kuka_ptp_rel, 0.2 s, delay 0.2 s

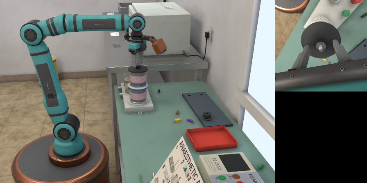R joints -5 -16 105 0 91 30, 491 38 271, 0 0 -100, 43 90 0, 59. Base. Camera 685 -1605 849, -11 90 -41, 99 11 -1

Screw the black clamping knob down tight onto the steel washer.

PTP_REL {A1 0.29, A2 0.54, A3 -2.27, A4 0.00, A5 1.73, A6 -0.30}
